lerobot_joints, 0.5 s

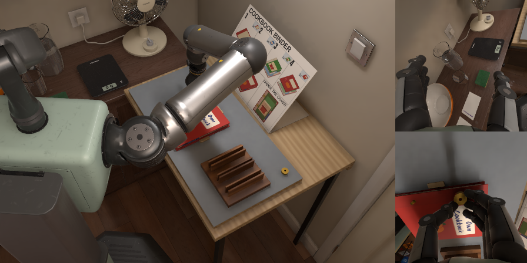R joints 112 49 -131 100 -64 10 -161, 530 -337 75, 0 1 -100, 49 -87 0, 9, tips 0 -14 145, 23 15 147, 0 13 146, -23 9 146. L joints 146 -12 133 143 70 -25 -167, 517 290 287, 79 -19 -58, -50 -75 -43, 126, tips 0 76 145, 23 -74 147, 0 -74 147, -23 -74 147. Torso joints 753. Base. Camera -448 -402 1195, 59 4 -81, 6 -100 0
{"right_j1.pos": 111.9, "right_j2.pos": 48.7, "right_j3.pos": -130.7, "right_j4.pos": 99.6, "right_j5.pos": -63.8, "right_j6.pos": 10.1, "right_j7.pos": -161.3, "right_grip.pos": 7, "right_thumb_x.pos": 0.0, "right_thumb_y.pos": -14.4, "right_thumb_z.pos": 144.8, "right_index_x.pos": 23.0, "right_index_y.pos": 14.5, "right_index_z.pos": 146.5, "right_middle_x.pos": 0.0, "right_middle_y.pos": 12.5, "right_middle_z.pos": 146.3, "right_ring_x.pos": -23.0, "right_ring_y.pos": 9.0, "right_ring_z.pos": 145.6, "left_j1.pos": 145.7, "left_j2.pos": -11.5, "left_j3.pos": 132.5, "left_j4.pos": 143.3, "left_j5.pos": 70.2, "left_j6.pos": -24.8, "left_j7.pos": -167.1, "left_grip.pos": 100, "left_thumb_x.pos": 0.0, "left_thumb_y.pos": 75.7, "left_thumb_z.pos": 144.9, "left_index_x.pos": 23.0, "left_index_y.pos": -74.1, "left_index_z.pos": 146.5, "left_middle_x.pos": 0.0, "left_middle_y.pos": -74.1, "left_middle_z.pos": 146.5, "left_ring_x.pos": -23.0, "left_ring_y.pos": -74.1, "left_ring_z.pos": 146.5, "t1.pos": 752.6, "forward.pos": 0.0, "left.pos": 0.0, "turn_left.pos": 0.0}

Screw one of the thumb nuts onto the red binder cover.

{"right_j1.pos": 112.3, "right_j2.pos": 49.1, "right_j3.pos": -130.6, "right_j4.pos": 100.0, "right_j5.pos": -64.2, "right_j6.pos": 10.1, "right_j7.pos": -161.4, "right_grip.pos": 0, "right_thumb_x.pos": 0.0, "right_thumb_y.pos": -11.2, "right_thumb_z.pos": 143.7, "right_index_x.pos": 23.0, "right_index_y.pos": 10.5, "right_index_z.pos": 145.1, "right_middle_x.pos": 0.0, "right_middle_y.pos": 10.4, "right_middle_z.pos": 145.3, "right_ring_x.pos": -23.0, "right_ring_y.pos": 8.9, "right_ring_z.pos": 145.6, "left_j1.pos": 145.6, "left_j2.pos": -11.5, "left_j3.pos": 132.5, "left_j4.pos": 143.3, "left_j5.pos": 70.2, "left_j6.pos": -24.8, "left_j7.pos": -167.1, "left_grip.pos": 100, "left_thumb_x.pos": 0.0, "left_thumb_y.pos": 75.8, "left_thumb_z.pos": 144.9, "left_index_x.pos": 23.0, "left_index_y.pos": -74.1, "left_index_z.pos": 146.5, "left_middle_x.pos": 0.0, "left_middle_y.pos": -74.1, "left_middle_z.pos": 146.5, "left_ring_x.pos": -23.0, "left_ring_y.pos": -74.1, "left_ring_z.pos": 146.5, "t1.pos": 752.5, "forward.pos": 0.0, "left.pos": 0.0, "turn_left.pos": 0.0}
